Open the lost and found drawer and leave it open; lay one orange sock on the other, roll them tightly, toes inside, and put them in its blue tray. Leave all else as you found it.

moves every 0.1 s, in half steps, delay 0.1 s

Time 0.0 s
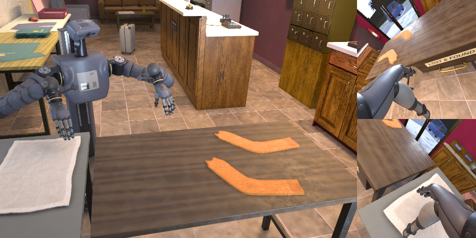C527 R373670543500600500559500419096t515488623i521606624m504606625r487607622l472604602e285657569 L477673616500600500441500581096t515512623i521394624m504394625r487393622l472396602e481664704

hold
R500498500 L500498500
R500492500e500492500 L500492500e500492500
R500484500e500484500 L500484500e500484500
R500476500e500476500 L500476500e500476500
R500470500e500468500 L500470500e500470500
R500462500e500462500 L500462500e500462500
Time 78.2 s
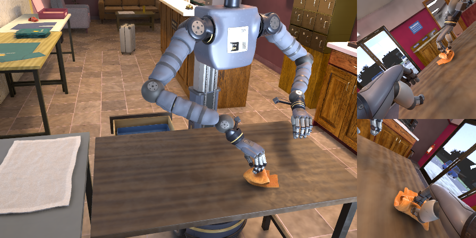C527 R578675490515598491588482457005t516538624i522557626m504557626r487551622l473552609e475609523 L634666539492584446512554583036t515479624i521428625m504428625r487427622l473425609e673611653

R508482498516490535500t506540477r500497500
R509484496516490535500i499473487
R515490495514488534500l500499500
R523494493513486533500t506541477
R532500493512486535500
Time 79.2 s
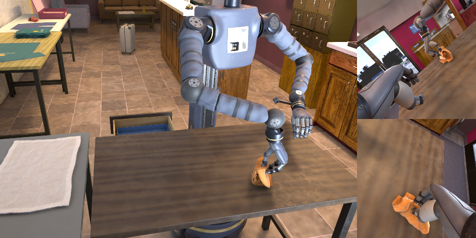C527 R588673487453588510586548481004t515537624i520557626m502555626r487549622l473550609e516601507 L634666539492584446512554583036t515479624i521428625m504428625r487427622l473425609e673611653

R537528492504496524500l500499500
R525520494501498517500t505542476i498473487
R511512497
hold
R498502499500500500500
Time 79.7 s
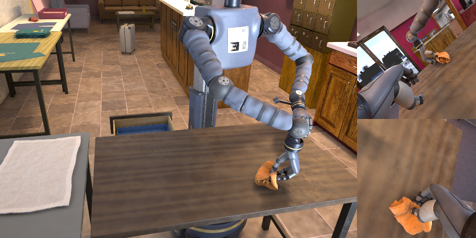C527 R596679486437577511575564486004t517537624i522556626m506555626r487548622l473549609e540601512 L634666539492584446512554583036t515479624i521428625m504428625r487427622l473425609e673611653

hold
hold
R501498498
R496490500498502492500r501499499
R488478500496504484500
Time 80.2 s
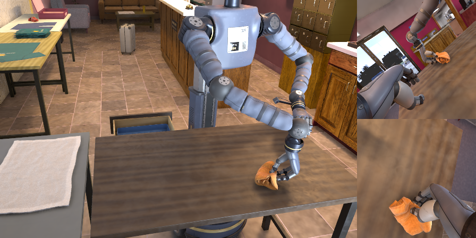C527 R596679485437577511575564486004t517537624i522556626m506555626r487548622l473549609e540601512 L634666539492584446512554583036t515479624i521428625m504428625r487427622l473425609e673611653

R480464502494506475500e411494470
R477452503493508468500e393490473
R474448505493510465500
R473448507491510464500
R467448508491508464500
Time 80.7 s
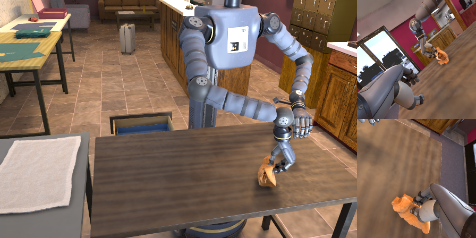C527 R592669486457590509587544478004t517538624i522557627m506556626r488549622l473549609e517600506 L634666539492584446512554583036t515479624i521428625m504428625r487427622l473425609e673611653

R460452513493506465500
R447460519494502464500r500498500
R435466526494498464500
R422470533493494465500
R412474538493492465500
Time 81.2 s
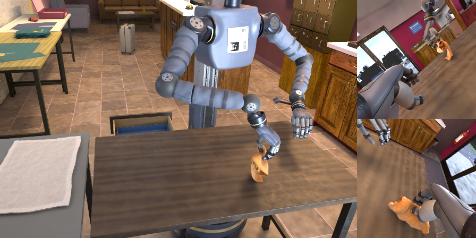C527 R581658490489599503595511472004t517538624i522557627m506557627r487549622l473549609e486597510 L634666539492584446512554583036t515479624i521428625m504428625r487427622l473425609e673611653

R408478541493490465500m499484492
R411480540493490465500
R428484531494492471500
R446488524496494479500i497471487
R455490520497494482500i497471486
